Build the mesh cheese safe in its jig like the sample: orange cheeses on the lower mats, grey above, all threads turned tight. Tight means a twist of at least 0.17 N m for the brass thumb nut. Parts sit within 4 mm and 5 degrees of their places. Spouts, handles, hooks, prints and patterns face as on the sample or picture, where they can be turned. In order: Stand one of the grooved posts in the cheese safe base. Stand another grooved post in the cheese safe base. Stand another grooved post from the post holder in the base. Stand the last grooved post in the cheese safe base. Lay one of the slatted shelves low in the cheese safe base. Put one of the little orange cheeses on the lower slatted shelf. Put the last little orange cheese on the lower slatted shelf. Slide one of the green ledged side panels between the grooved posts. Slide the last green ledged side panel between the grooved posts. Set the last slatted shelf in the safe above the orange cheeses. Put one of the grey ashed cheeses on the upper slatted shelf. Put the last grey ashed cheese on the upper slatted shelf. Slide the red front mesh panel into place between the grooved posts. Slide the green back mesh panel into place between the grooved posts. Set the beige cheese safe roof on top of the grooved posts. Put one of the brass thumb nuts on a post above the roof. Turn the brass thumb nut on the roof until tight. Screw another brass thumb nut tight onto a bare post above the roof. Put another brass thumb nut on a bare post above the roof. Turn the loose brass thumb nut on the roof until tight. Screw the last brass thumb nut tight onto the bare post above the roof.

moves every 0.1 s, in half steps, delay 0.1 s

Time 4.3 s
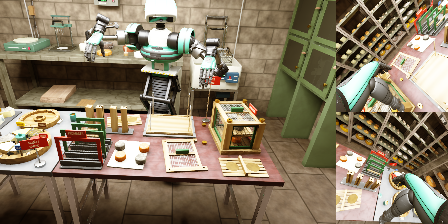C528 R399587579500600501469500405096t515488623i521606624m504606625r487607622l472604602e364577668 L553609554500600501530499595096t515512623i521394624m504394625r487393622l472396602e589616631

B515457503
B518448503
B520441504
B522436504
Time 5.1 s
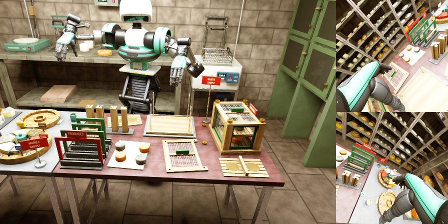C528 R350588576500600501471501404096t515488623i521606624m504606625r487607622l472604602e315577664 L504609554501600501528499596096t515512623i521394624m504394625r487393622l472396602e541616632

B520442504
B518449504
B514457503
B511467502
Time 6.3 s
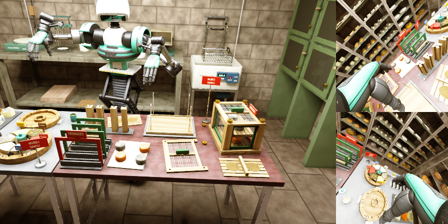C528 R323588574500600501472501404096t515488623i521606624m504606625r487607622l472604602e287577661 L478609553500600501527499596096t515512623i521394624m504394625r487393622l472396602e513615632

hold
hold
L496506499500498500500t500499500i500501500m500502500r500502500l500501501
L485512497500496500500t500493501i500507501m500507500r500507500l500505503
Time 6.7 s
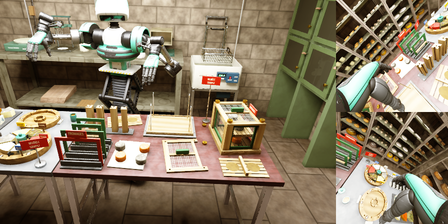C528 R323588573500600501472501404096t515488623i521606624m504606625r487607622l472604602e287577661 L477609553501600501526499596096t515512623i521395624m504394625r487394622l472396602e513616632

L470526489500492500500t500488501i500512501m500512500r500512500l500508504
L458538483500488500500t500485501i500514501m500512500r500512500l501508504
L445552480500484500500t500487500i500512500m500512500r500512500l501508504
L437560477498480500500t500488500i500511500m500512500r500512500l500508503
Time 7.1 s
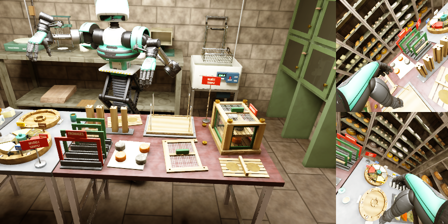C528 R323588574500600501472501404096t515488623i521606624m504606625r487607622l472604602e287577661 L471615551501600501520499598074t515498625i521409626m504407625r488407622l472404607e510617631

L430566475498478500500t500494500i500509500m500511500r500511500l500509502
L428568475498478500500t500494500i500504500m500505500r500505500l500507501
L428566475500478500500m500501500r500503500l500506500
L430564476500480500500t501484498i500507499m500503499l500503500
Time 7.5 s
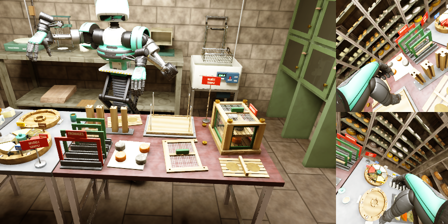C528 R323588573500600501472501404096t515488623i521606624m504606625r487607622l472604602e287577661 L457628545501600501505499600055t515488624i521419626m504418625r488418622l473415609e503622627

L439556479498482500500t500499500i500501500m500501500
L450548483498486500500m500501500
L465534488498490500500
L478520492500494500500
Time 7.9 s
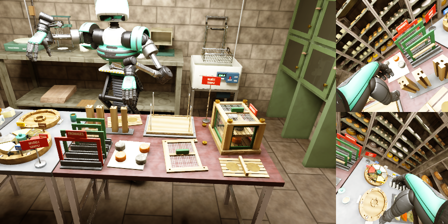C528 R323588573500600501472501404096t515488623i521606624m504606625r487607622l472604602e287577661 L446640541501600501493499600050t515485624i521420626m504419625r488419622l473417609e495627623

L491508498500496500500
L496502501
hold
hold
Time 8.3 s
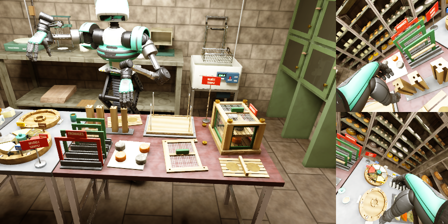C528 R323588573500600501472501404096t515488623i521606624m504606625r487607622l472604602e287577661 L444642540501600501491499600051t515486624i521420626m504419625r488419622l473417609e493627623

hold
L502530498t500495500i500505500m500505500r500505500l500504500
L500558498
L500570500i500505500m500505500r500505500l500504500
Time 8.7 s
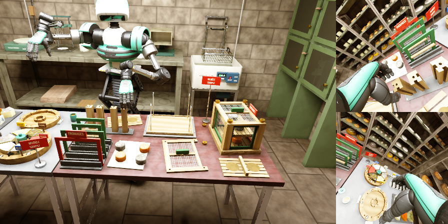C528 R323588574500600501472501404096t515488623i521606624m504606625r487607622l472604602e287577661 L444647540501600501491499600044t515483624i521423626m504423625r488423622l473420609e493629625

L500554500t500496500i500506500m500505500r500505500l500504500
L500532500t500496500i500506500m500505500r500505500l500504500
Lt500496500i500506500m500505500r500505500l500504500
Lt500496500i500506500m500505500r500505500l500505500
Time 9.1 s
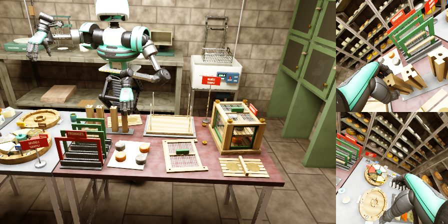C528 R323588574500600501472501404096t515488623i521606624m504606625r487607622l472604602e287577661 L444655540501600501491499600032t515478624i521431626m504430625r488429622l472426609e494631627

Lt500496500i500506500m500505500r500505500l500505500
Lt500496500i500504500m500505500r500505500l500505500
Lt500499500m499500500r500506500l500505500
Lt500493499i500504499m500500499r500505500l500507500
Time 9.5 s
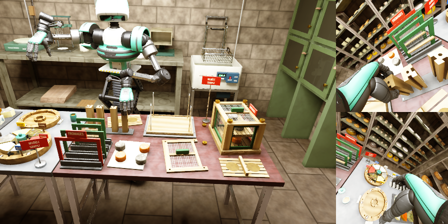C528 R323588574500600501472501404096t515488623i521606624m504606625r487607622l472604602e287577661 L444655540501600501491499600029t515478625i521433626m504433626r488435622l472432609e494631627

Lt501487497i500507498m500502499
Lt501484496i500509497m501504499
hold
L500492500i499511497m500505498r500502500l500501500
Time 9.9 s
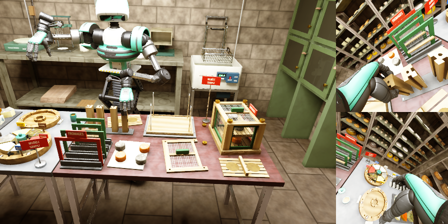C528 R323588573500600501472501404096t515488623i521606624m504606625r487607622l472604602e287577661 L444655540501600501491499600027t515475624i522433626m504432625r488438622l472437609e494631627

L500482500t501486497
L502464502
L506446501
L514424499
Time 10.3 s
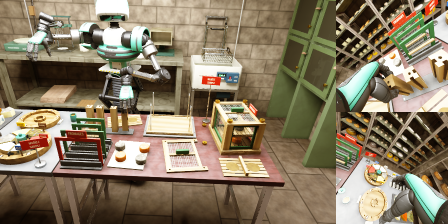C528 R323588573500600501472501404096t515488623i521606624m504606625r487607622l472604602e287577661 L444648540501600501491499600027t515475624i521434626m504433625r488440622l472438609e494629625

L522408500500502500500
L535400500500504500500
L545400500500504500500
L557402499500506500500
